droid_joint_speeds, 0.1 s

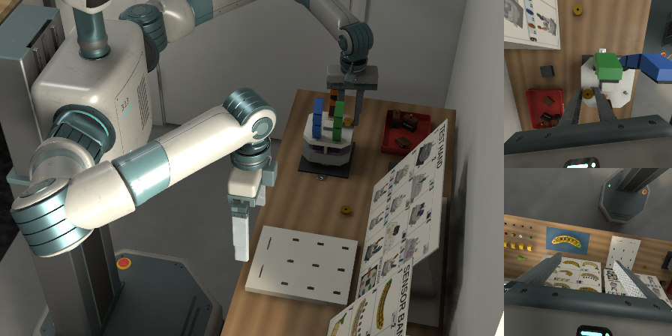R joints 147 56 -122 108 -57 98 -134, 483 -360 414, 0 0 -100, 0 100 0, 128. L joints 94 54 -98 104 91 -85 149, 594 328 128, 0 0 -100, -99 -15 0, 32. Torso joints 644. Base. Camera 702 -1270 1435, -17 71 -68, 98 22 -1

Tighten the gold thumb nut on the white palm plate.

[0.00, 0.00, 0.00, 0.00, 0.00, 0.00, 0.00, 0.00, 0.00, -0.02, 0.01, -0.02, 0.01, -0.03, 0.02, 0.75, 0.000, 0.000, 0.000, 0.00]
